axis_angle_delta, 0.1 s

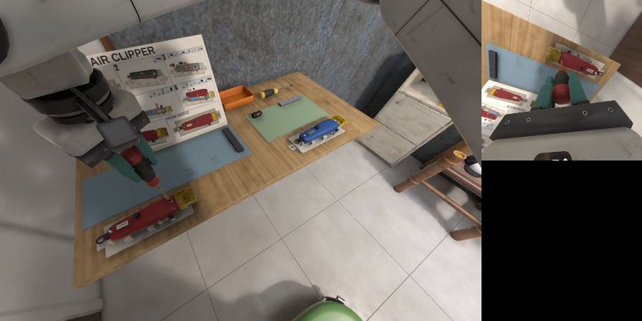R 730 244 1065, 0 0 -100, -57 82 0, 29. Base. Head -28 54. Camera 506 161 1303, 51 -27 -81, -47 -88 0

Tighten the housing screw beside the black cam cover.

position: -0.1 0.1 -0.3; rotation: -0.01 0.02 -1.00 30.0; gripper: 1.9
base: 0.0 0.0 0.0
